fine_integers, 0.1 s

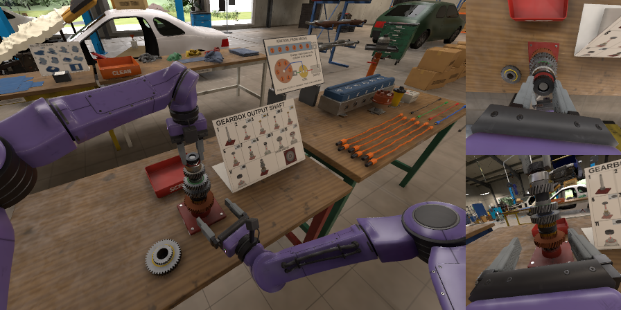R 491 73 119, 72 69 3, 69 -72 0, 94. L 575 141 264, 0 0 -100, 43 -90 0, 39. Base. Camera 136 4 619, 79 3 -62, 4 -100 0
49054,7292,11892,-17430,-7060,-17971,9400,57548,14056,26386,30620,6849,-35,3914,0,0,0

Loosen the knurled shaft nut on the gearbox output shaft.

49066,7293,11890,-17430,-7057,-17969,9400,57661,14063,26470,26572,16676,-15,2920,29,0,1
